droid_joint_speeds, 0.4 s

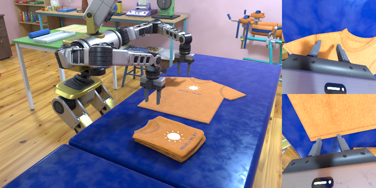R joints 105 21 -109 103 -79 75 -14, 403 -45 46, 0 0 -100, 100 3 0, 51. L joints 108 77 -112 107 93 -85 -59, 391 387 46, 0 0 -100, 100 3 0, 50. Torso joints 230. Base. Camera 922 -1038 615, -46 78 -43, 87 50 -1

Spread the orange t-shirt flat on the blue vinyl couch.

[-0.10, -0.01, -0.07, 0.01, -0.14, -0.11, 0.04, 0.54, -0.13, 0.00, -0.04, -0.01, -0.08, 0.17, -0.02, 0.54, 0.000, 0.000, 0.000, 0.000]
